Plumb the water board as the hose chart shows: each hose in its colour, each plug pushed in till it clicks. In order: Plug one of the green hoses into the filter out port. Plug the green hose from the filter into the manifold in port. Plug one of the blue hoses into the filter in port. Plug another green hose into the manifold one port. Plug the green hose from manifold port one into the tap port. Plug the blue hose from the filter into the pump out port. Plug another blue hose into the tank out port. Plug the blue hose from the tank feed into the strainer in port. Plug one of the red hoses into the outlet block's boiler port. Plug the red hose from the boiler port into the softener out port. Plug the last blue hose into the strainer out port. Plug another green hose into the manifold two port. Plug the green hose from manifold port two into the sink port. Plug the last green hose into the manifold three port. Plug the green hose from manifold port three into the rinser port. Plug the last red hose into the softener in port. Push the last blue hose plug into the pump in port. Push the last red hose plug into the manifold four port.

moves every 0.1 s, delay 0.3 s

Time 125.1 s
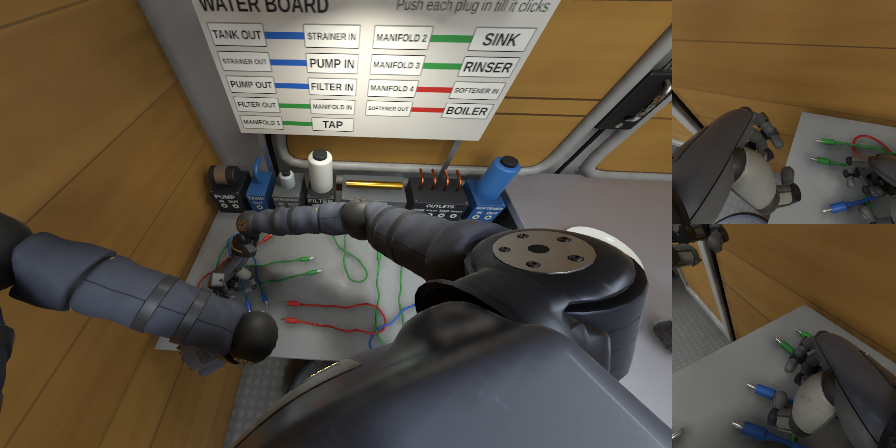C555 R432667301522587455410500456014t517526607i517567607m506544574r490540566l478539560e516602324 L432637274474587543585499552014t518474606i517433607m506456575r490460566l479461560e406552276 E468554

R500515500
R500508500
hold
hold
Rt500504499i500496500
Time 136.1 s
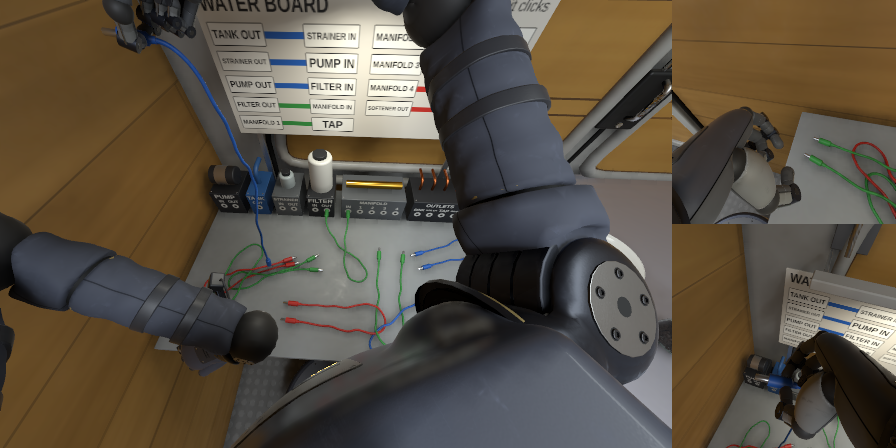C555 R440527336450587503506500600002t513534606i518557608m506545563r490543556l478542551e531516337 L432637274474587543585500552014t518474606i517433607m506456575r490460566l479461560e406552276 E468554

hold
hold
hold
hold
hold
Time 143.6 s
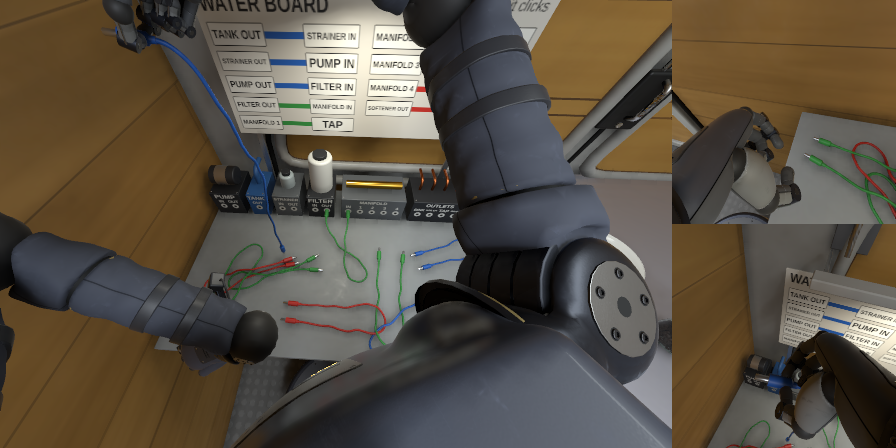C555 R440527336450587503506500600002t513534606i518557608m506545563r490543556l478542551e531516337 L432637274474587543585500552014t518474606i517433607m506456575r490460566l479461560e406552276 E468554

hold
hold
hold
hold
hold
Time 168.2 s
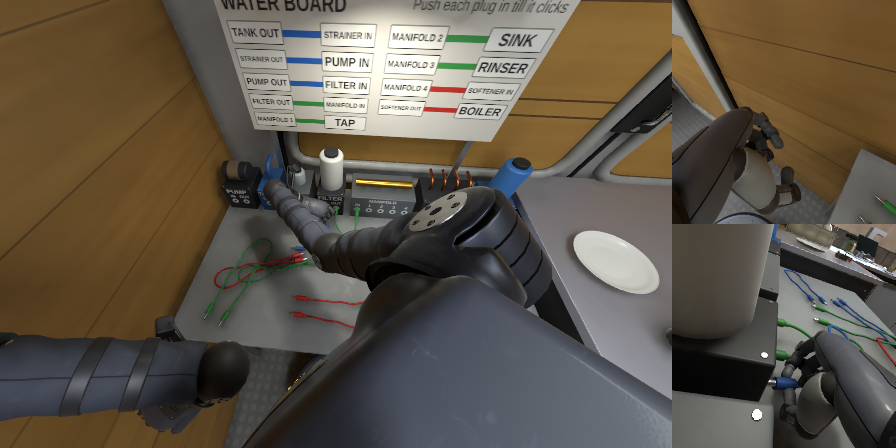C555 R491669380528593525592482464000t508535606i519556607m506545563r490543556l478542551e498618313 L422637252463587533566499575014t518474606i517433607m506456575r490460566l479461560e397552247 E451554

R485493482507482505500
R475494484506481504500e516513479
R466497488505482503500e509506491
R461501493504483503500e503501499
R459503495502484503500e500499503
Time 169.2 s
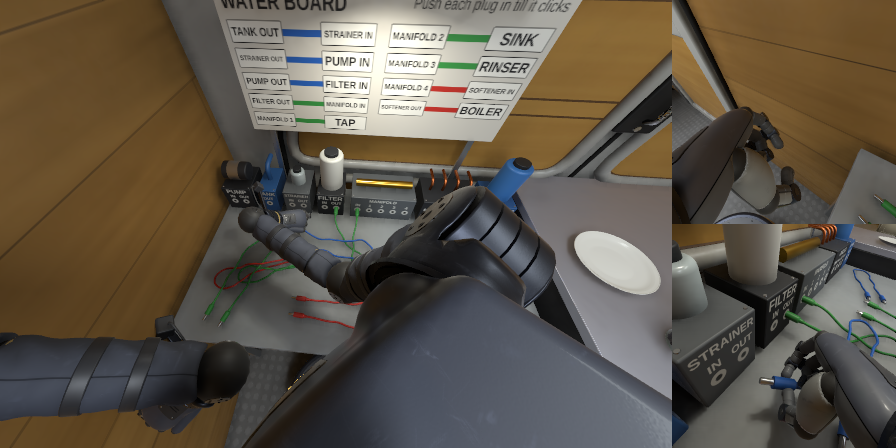C555 R462666371494588547598496520001t509534606i519556607m506545563r490543556l478542551e505627297 L422637252463587533566500576014t518474606i517433607m506456575r490460566l479461560e397552246 E451554

R485519499500494502500
R493521499500497502500
R498518499
R500510500
hold
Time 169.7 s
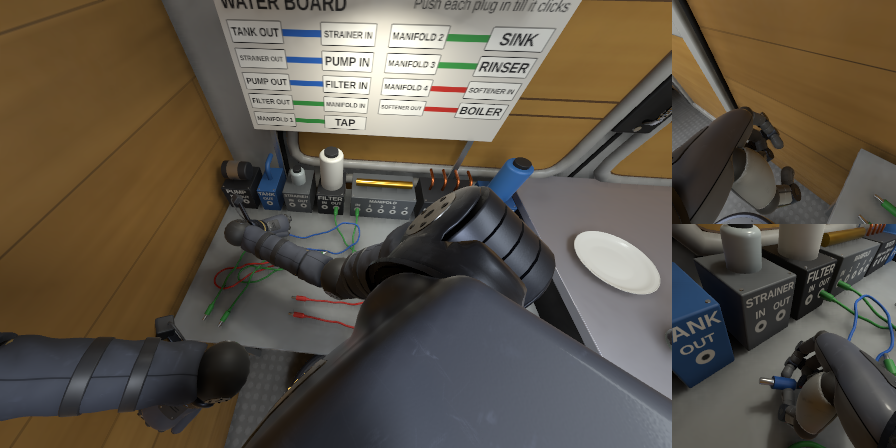C555 R447672369482587546592499538001t509534606i519556607m506545563r490543556l478542551e503626299 L422637252463587533566500575014t518474606i517433607m506456575r490460566l479461560e397552246 E451554

hold
hold
hold
Rt503505498i501493495
Rt499500500i500499500
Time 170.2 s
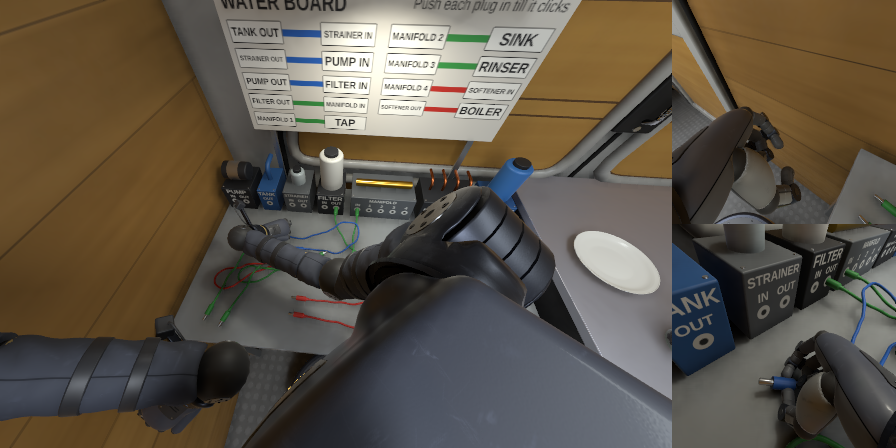C555 R447677370480587546592500539001t510534606i519556607m506545563r490543556l478542551e502626299 L422637252463587533566500575014t518474606i517433607m506456575r490460566l479461560e397552246 E451554

Rt500498500i500501500
Rt500497501i500502500
Rt501496500i500503499
Rt502492499i499510499m500499503r500499502l500499501
Rt504486500i498516500m500500506r500497503l501498505
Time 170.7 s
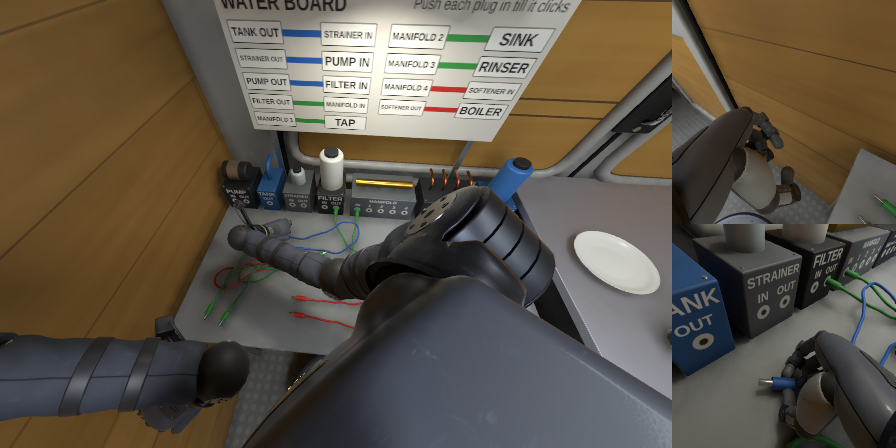C555 R447677370480587546592500539003t509533607i519557608m506545563r490543556l478542551e502626299 L422637252463587533566500576014t518474606i517433607m506456575r490460566l479461560e397552246 E451554

Rt505489501m500500506r500498506l500499503
Rt504495500m500500506r500499503l501498505
Rt503499499i499502500m500499505r500500502
Rm500500504r500500502l501499504
Rt501500500l500500502
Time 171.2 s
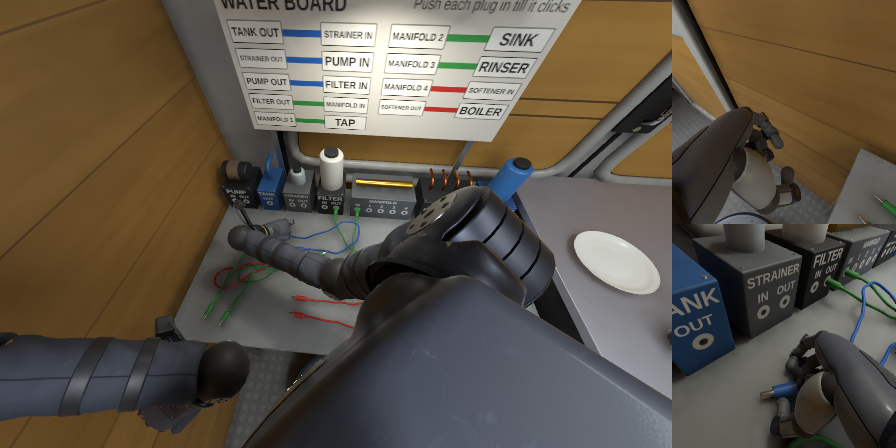C555 R447677370480587546592500539025t513519607i517573607m506544568r490540560l478541555e502626299 L422637252463587533566500575014t518474606i517433607m506456575r490460566l479461560e397552246 E451554

Rm500500501r500500502l500500502
Rr500500502
R500491500t500501500i500498500r500500503
R500477500t501505499i501495499m500500499r500500501l500500499
R501469500t501509498i501492498m500500497r500500497l501500497
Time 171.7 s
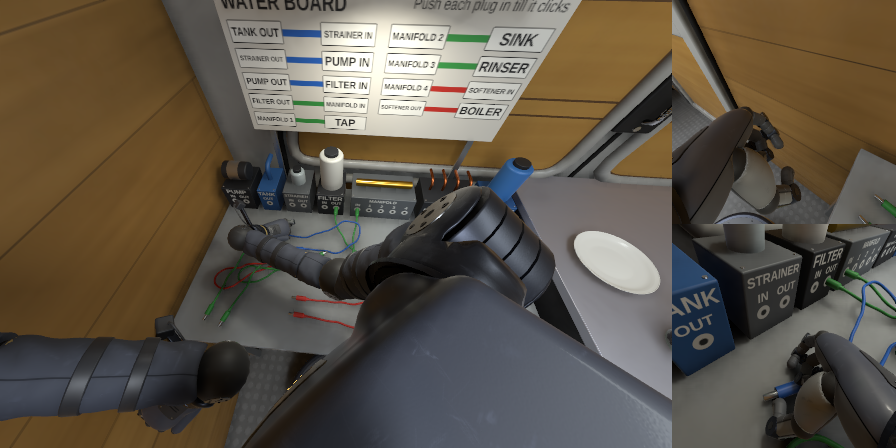C555 R447677370480587546592500539026t516518607i516575607m506544574r490540563l479539559e502626299 L422637252463587533566500575014t518474606i517433607m506456575r490460566l479461560e397552246 E451554

R501468499t500502500i500498500m500500501r500500501l501500500
R500475500t500501500i500498501l500500501
Rt501501501m500500502r500500502
R500498500
Rt500503499i500496499m500500499
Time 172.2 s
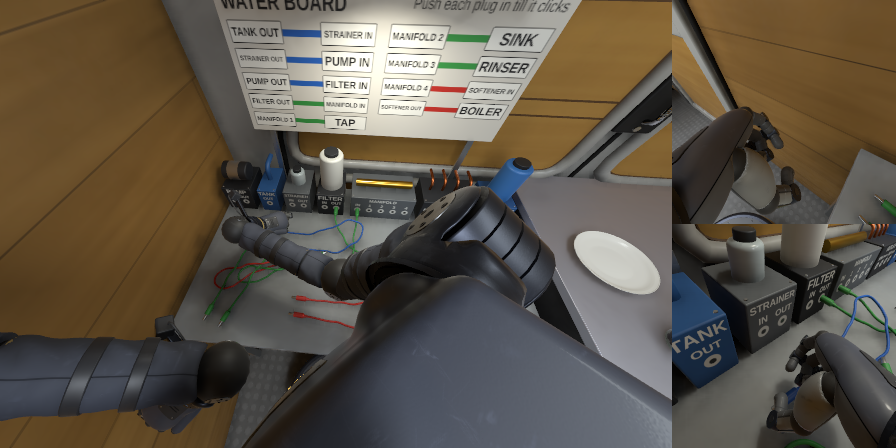C555 R447665369480587546592501539016t517525605i517568606m506543572r490540564l479539558e503626299 L422637252463587533566500575014t518474606i517433607m506456575r490460566l479461560e397552246 E451554

R500500500t500508497i501491497m500500497r500500497l501501498
Rt500502500i500498500m500500499r500500499l501500500
R501500500500496500500t500498501i499503501m500500501r500500501l500500501
R503500499500490500500i499505502
R507499498500483500500t500498501e531509502
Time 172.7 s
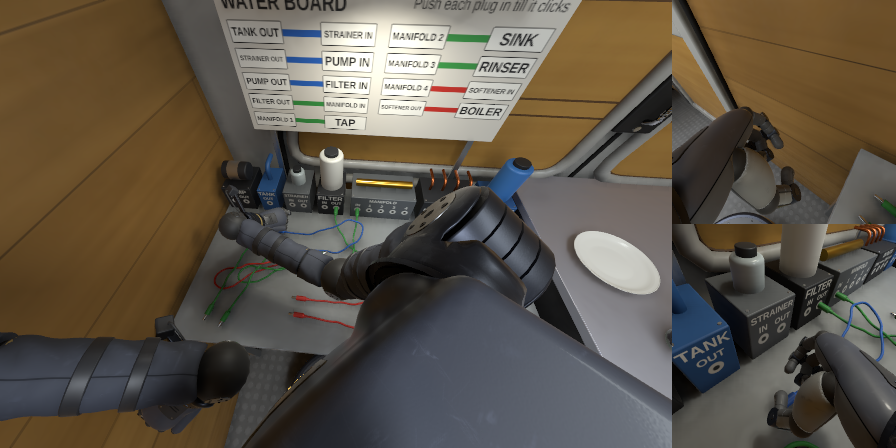C555 R447662369480587546592500539008t517530605i518562606m506543572r490540564l479540558e503626299 L422637252463587533566500575014t518474606i517433607m506456575r490460566l479461560e397552246 E451554

R509498498500476500500e545509511
R510498497500472500500e553506517
R510499497500471500500e552504511
R510499497500471500500
R509498497500471500500
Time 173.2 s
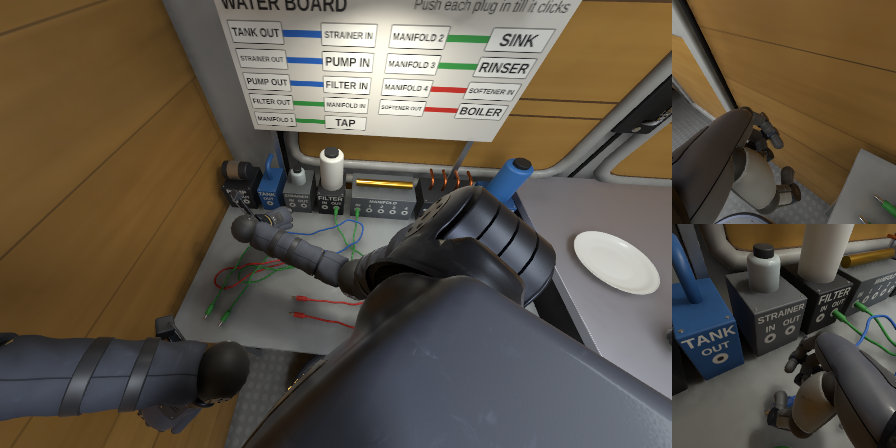C555 R449662369470587540580500560014t517527606i517567608m506543574r490540566l478539560e516629301 L422637252463587533566499575014t518474606i517433607m506456575r490460566l479461560e397552246 E451554

R509498498500471501500
R509499499500472501500
R508499499500476500500
R506498499500481500500e528484518
R503499499500488501500e519487513
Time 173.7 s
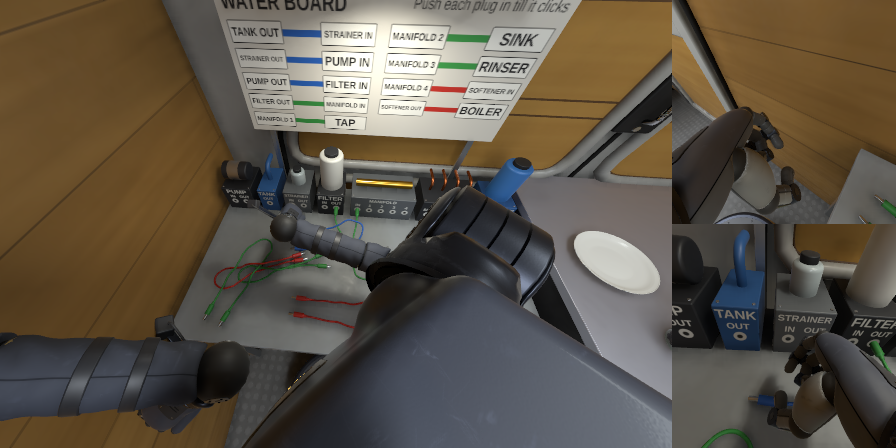C555 R453661366453587518535500594014t517527607i517567608m506543574r490540566l478539560e543628308 L422637252463587533566499575014t518474606i517433607m506456575r490460566l479461560e397552246 E451554

hold
R501500500
hold
hold
hold
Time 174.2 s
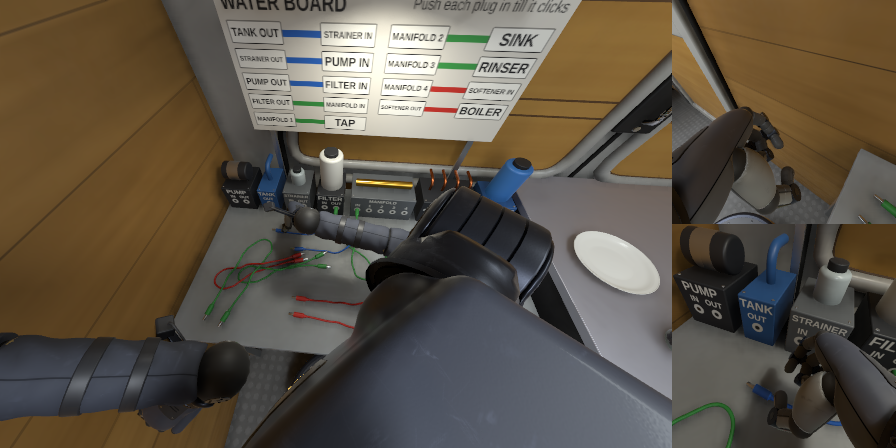C555 R456661365450586503506500600014t517527607i517567608m506543574r490540566l478539560e556622314 L422637252463587533566500576014t518474606i517433607m506456575r490460566l479461560e397552246 E451554

R494510501500505500500
R488519502500509500500
R486524501500510499500
R488525500500509499500
R492523500500506500500
R496519500500504501500
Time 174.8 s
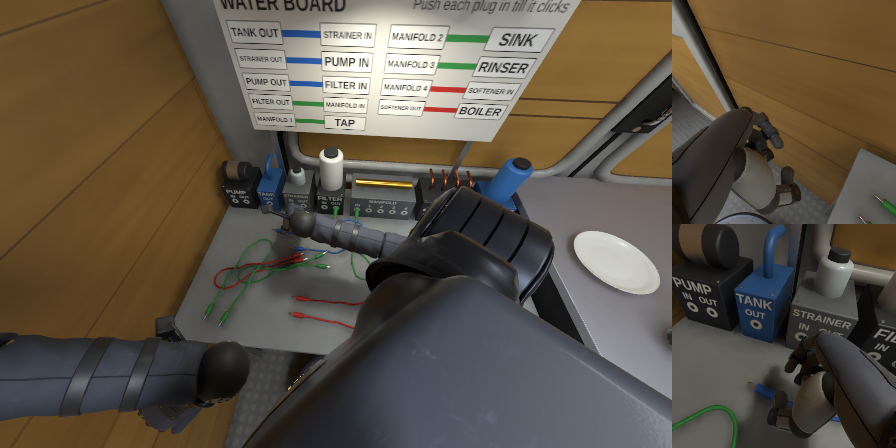C555 R453665366450586507513500599014t517527607i517567608m506543574r490540566l478539560e551625311 L422637252463587533566500576014t518474606i517433607m506456575r490460566l479461560e396552246 E451554

R499516500
R500513500e499501500
R500508499
hold
hold
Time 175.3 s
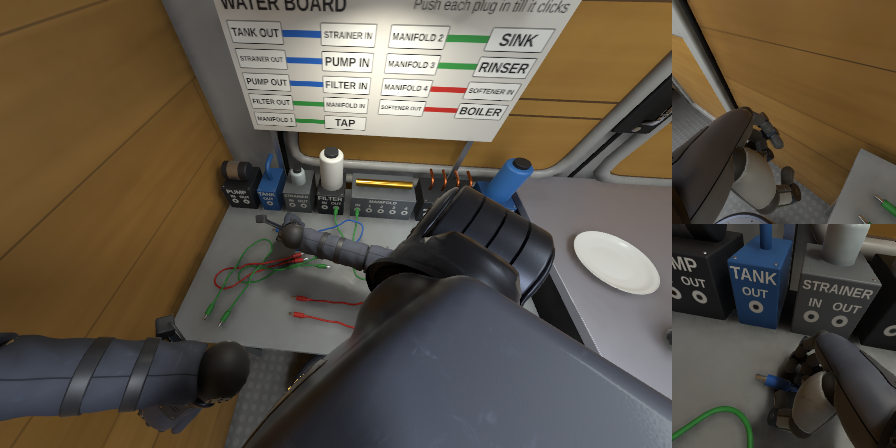C555 R450677366451586512524500597014t517527607i517567608m506543574r490540566l478539560e542629306 L422637252463587533566500575014t518474606i517433607m506456575r490460566l479461560e397552246 E451554

Rt500504500i500496500
Rt500505500i501495500
Ri501495500
Ri501495500
Ri500495500
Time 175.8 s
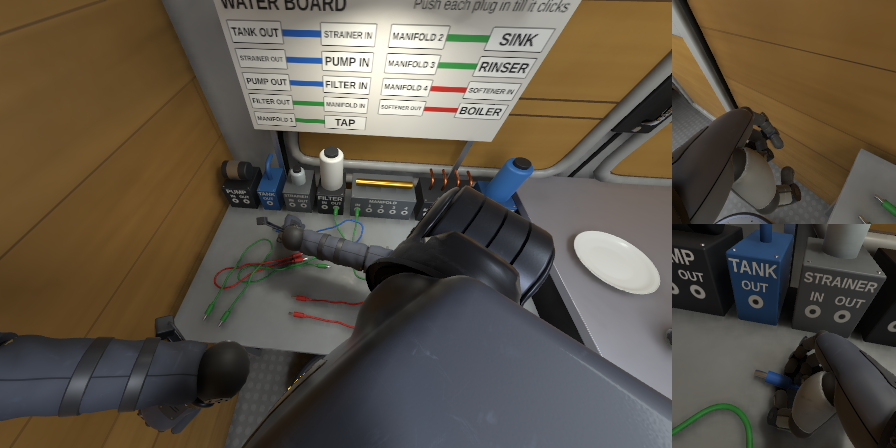C555 R450678366451586512524500597011t518529606i517565608m506543574r490540566l478539560e542629307 L422637252463587533566500575014t518474606i517433607m506456575r490460566l479461560e397552246 E451554

Rt499502500i500495500
Rt500499500i500499500
Rt500504498i501496498m500500499r500500499l501500499
Rt501508496i502492496m500500497r500500497l501500497
R500499500t501511495i502489494
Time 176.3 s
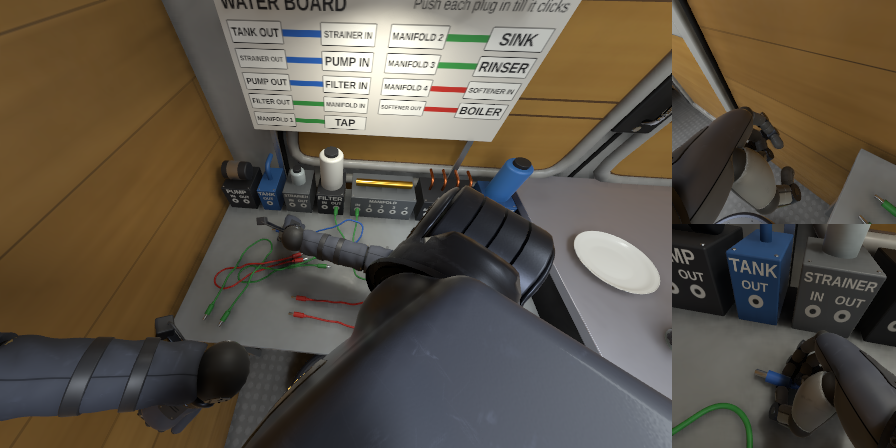C555 R450678366451586512524500597004t518532607i518559608m506543574r490540566l478539560e542629306 L422637252463587533566500576014t518474606i517433607m506456575r490460566l479461560e397552246 E451554

R500487500t500509497i501491496m500500497r500500497l501500497
R501472500t500505498i500494497m500500497r500500497
R505460499501504499500m500500497r500500497l500500498
R509457497501510499500t501506497m500500497r500500497l500500498e499500500
R515468494501518499500t501507497i502492496m500500497r500500497l500500498e493504492
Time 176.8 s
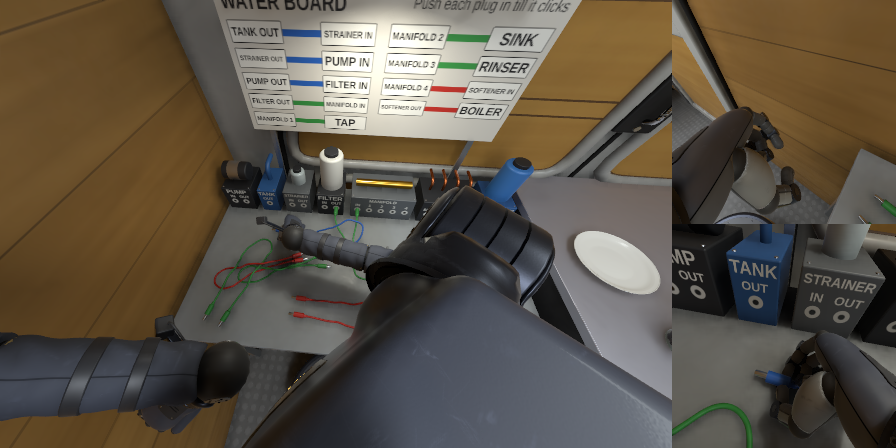C555 R450676366451586511524500597002t518533606i518558607m507543571r490540563l479539557e543629307 L422637252463587533566500576014t518474606i517433607m506456575r490460566l479461560e397552246 E451554

R521482493502525498500t501508496i502490495m500500497l500501498e487508483
R524493492503529497500t501510495i502489494m500500497r500501498l500501498e482509478
R525498492502530497500t501511494i502488493m500501498e479507479
R525501491502531497500t501512494i502487493m500501498l500501499e478506481
R525501492502531496500r499501499l500501499
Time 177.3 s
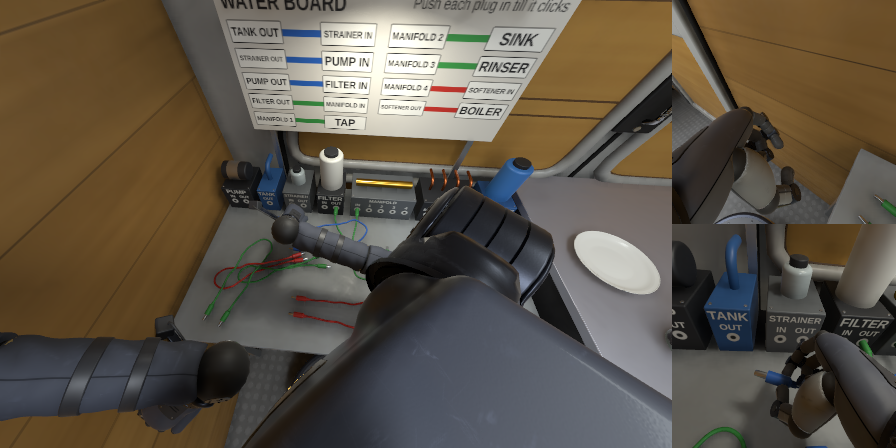C555 R457659364458587525547498588002t518534606i519558608m507544566r491540559l479540553e541630303 L422637252463587533566500576014t518474606i517433607m506456575r490460566l479461560e397552246 E451554

R525501493501531496500m500501499
R525501493500531496500t504513493r499501499l500501499
R524500493500530496500
R523501495500530496500e468499482
R523506503499528496500t506513492r500502499e463497481
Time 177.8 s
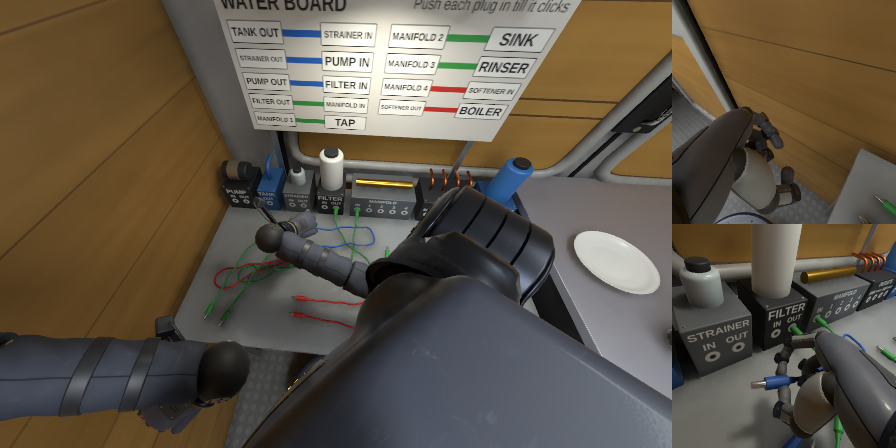C555 R474658360487588546590491543001t515534606i527555607m507545563r490541557l478541551e527633292 L422637252463587533566500576014t518474606i517433607m506456575r490460566l479461560e397552246 E451554

R521511512499524497500e467494495
R515515522498516498500i494489492e482493515
R510517529498509499500e489493524
R507516529499504499500t507513492i496488492e491493521
R503513522499501500500
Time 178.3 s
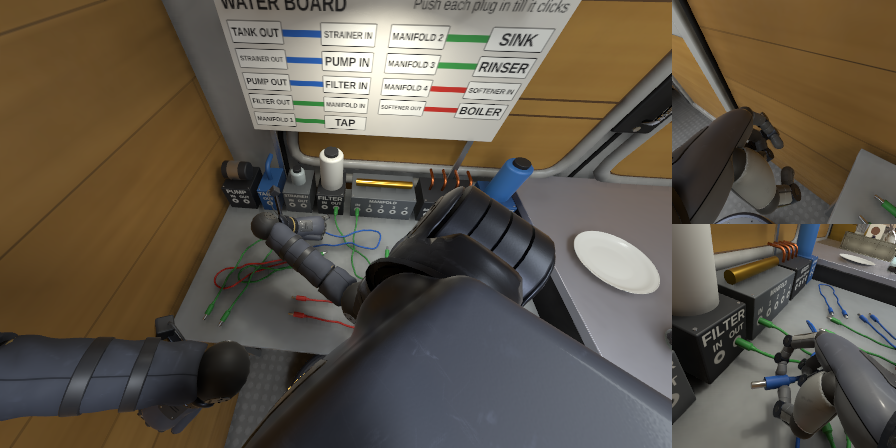C555 R487662363515588544599485495001t515534606i527555607m507545563r490543556l478542551e512631290 L422637252463587533566499576014t518474606i517433607m506456575r490460566l479461560e397552246 E451554

R501507512i501488493
hold
Rt500511494i502491495
Rt499507497i501494497
Rt499505498i501495498
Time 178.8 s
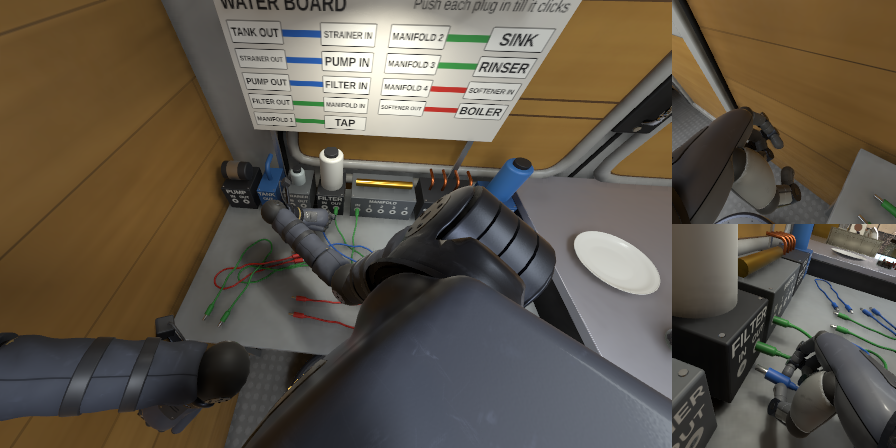C555 R490669374518589541598484490003t522534606i518557608m507545563r490543556l478542551e509629297 L422637252463587533566500576014t518474606i517433607m506456575r490460566l479461560e397552246 E451554

Rt499505498
Ri501494497
hold
hold
R500500501499500500500
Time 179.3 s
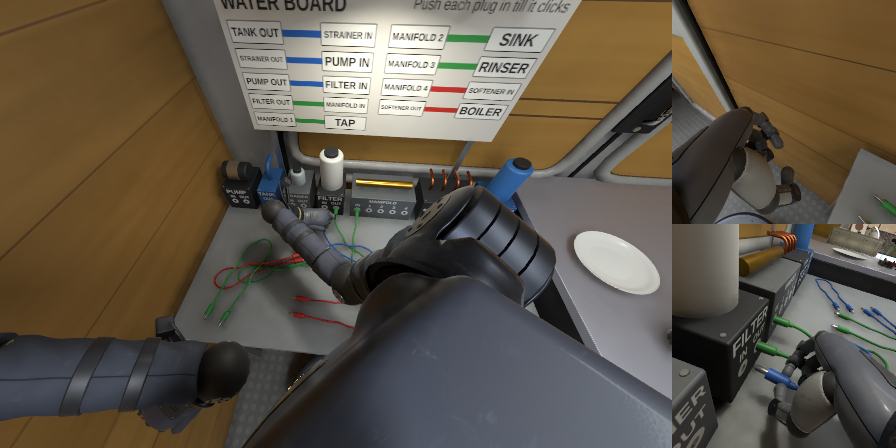C555 R489669374518589541598485490003t520534606i519558609m507545563r490543556l478542551e509629297 L422637252463587533566500575014t518474606i517433607m506456575r490460566l479461560e397552246 E451554

R499499505494499501500
R499499509489499501500
R499499508491500501500
R500499506
R501500506500500500500
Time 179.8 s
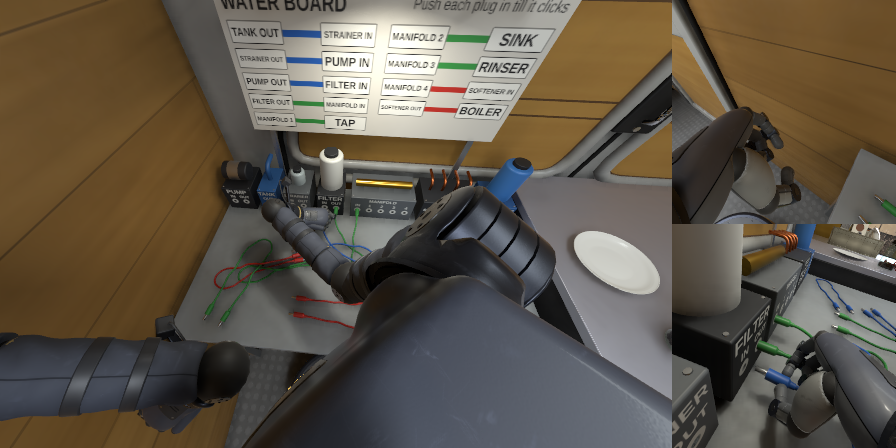C555 R489668375517592536599485492003t520533606i518558608m507545563r490543556l478542551e508627300 L422637252463587533566500575014t518474606i517433607m506456575r490460566l479461560e397552246 E451554

R501500506
hold
R501500503t500507497i502492496
R501500503t500508496i502491495
Rt500509495i502490494
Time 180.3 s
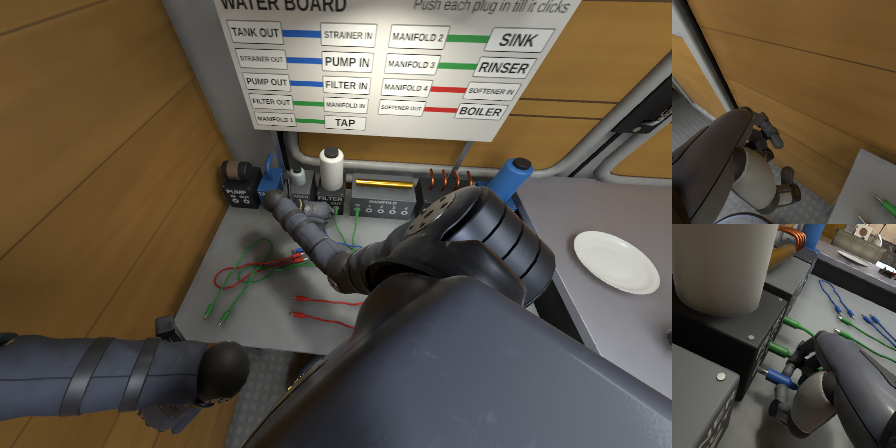C555 R489669378517594531599485493003t519534606i518558608m507545563r490543556l478542551e507626303 L422637252463587533566499575014t518474606i517433607m506456575r490460566l479461560e397552246 E451554

Rt501510495i502488494
Rt501512494i502488493
Ri502487492
R501502503
R501502503500501500500i502487493
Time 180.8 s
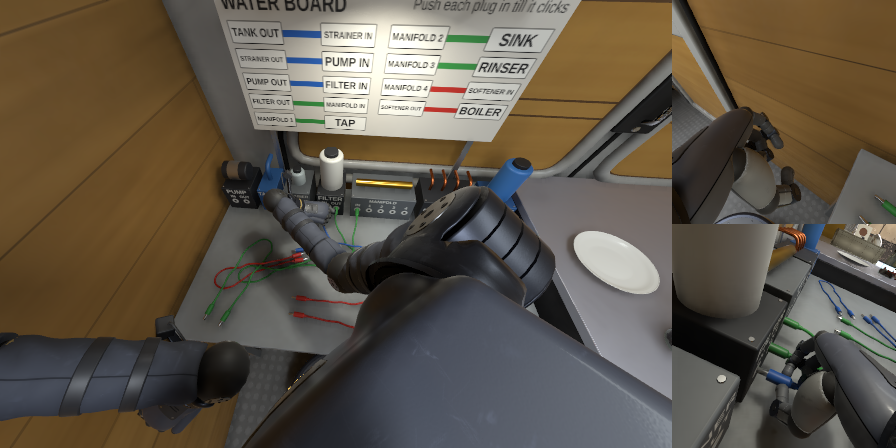C555 R489668378517594531599485493003t519534606i519558608m507545563r490543556l478542551e507626303 L422637252463587533566499575014t518474606i517433607m506456575r490460566l479461560e397552246 E451554

hold
R499499505
R497497505i496487491
R497497503
R498499501t507512494i497488493
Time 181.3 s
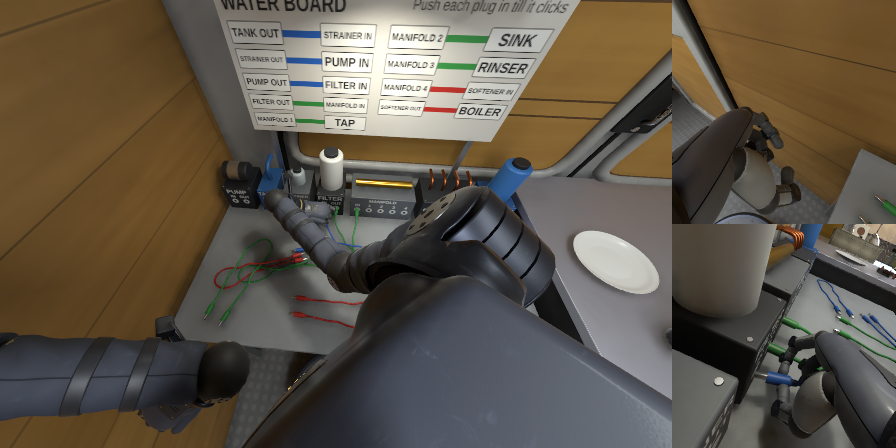C555 R490669378517594531598485491002t517534606i525557608m507545563r490543556l478542551e506626304 L422637252463587533566499575014t518474606i517433607m506456575r490460566l479461560e396552246 E451554

R501501501
R502502502
R502501503
hold
R501500504
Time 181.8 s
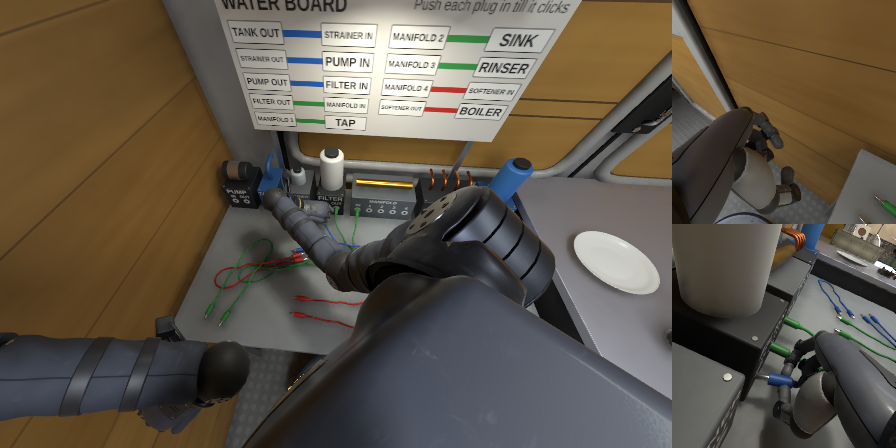C555 R489668379517594531598485492002t516534606i521557608m507545563r490543556l478542551e506626304 L422637252463587533566499575014t518474606i517433607m506456575r490460566l479461560e397552246 E451554

hold
Rt507513493
hold
hold
hold
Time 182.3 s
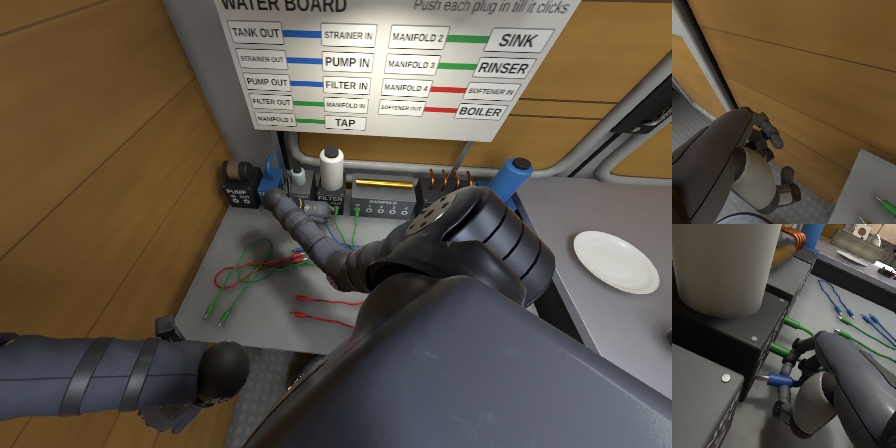C555 R489669379517594531598485492002t516534606i521557608m507545563r490543556l478542551e506626304 L422637252463587533566499575014t518474606i517433607m506456575r490460566l479461560e397552246 E451554

R501500500
R501500497501501500500
R503501498500506499500
R505501499499511499500t504511494i499489493
R503501501500508499500t501507497i498492496
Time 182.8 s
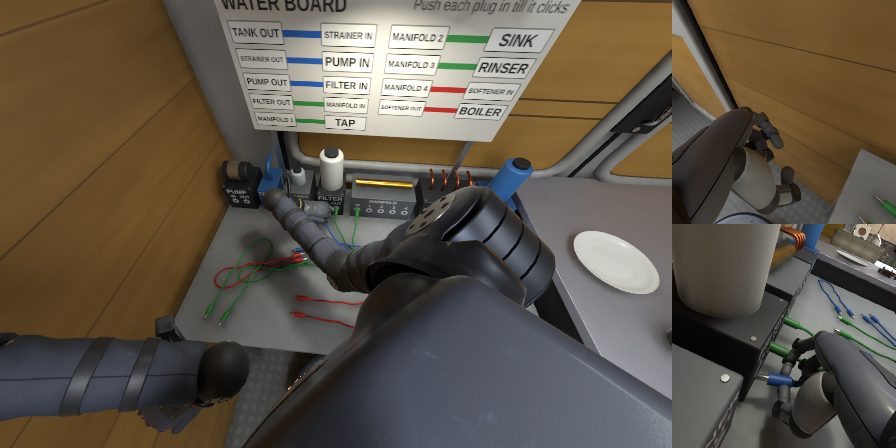C555 R489668378517593531599485492002t518534606i521557608m507545563r490543556l478542551e506626303 L422637252463587533566499575014t518474606i517433607m506456575r490460566l479461560e397552246 E451554

R501500502t501506498i500494497
R501500504500501500500t499505497i501495497
R501500505t500506497i501494496
R501499505t501507497i502492496
Rt502508496i502490495
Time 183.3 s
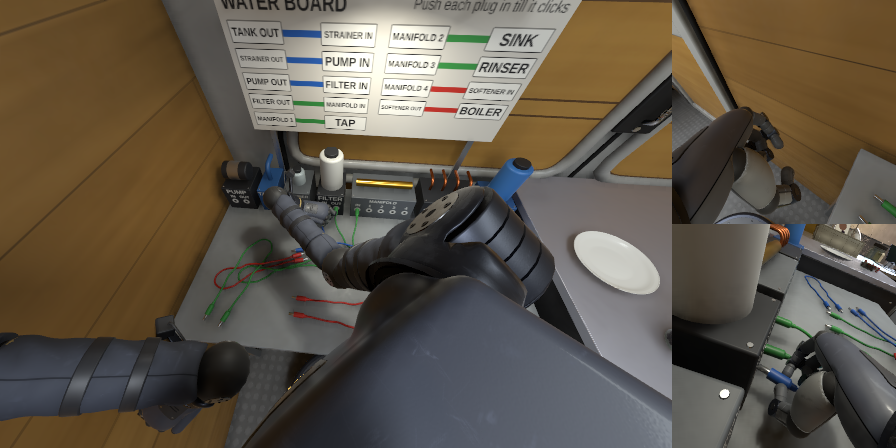C555 R491669378522593529597483481003t520533606i518558608m507545563r490543556l478542551e504624306 L422637252463587533566499575014t518474606i517433607m506456575r490460566l479461560e397552246 E451554

Rt501510495i502489494
Rt501511495i502488494
R500500504500499500500t502512494i503487493
R496500502499496501500
R493500501499493501500
